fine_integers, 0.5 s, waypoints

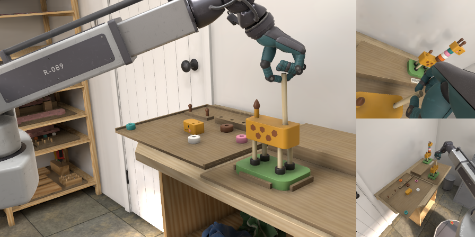R 686 -255 247, 0 0 -100, 97 -26 0, 0, tips 18 36 104, 19 58 104, 7 33 77, -8 30 71, -17 31 63. Base. Camera 102 -1016 447, 37 89 -27, 91 -40 -6
68604,-25530,24678,-24902,-19147,25,0,1771,3585,10436,1891,5820,10361,673,3307,7736,-814,2956,7054,-1699,3061,6250,0,0,0

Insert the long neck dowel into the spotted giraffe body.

68651,-25559,24355,-24900,-19145,28,0,1767,3536,10378,1890,5822,10362,673,3306,7741,-862,2957,7006,-1666,3071,6253,-8,-6,0
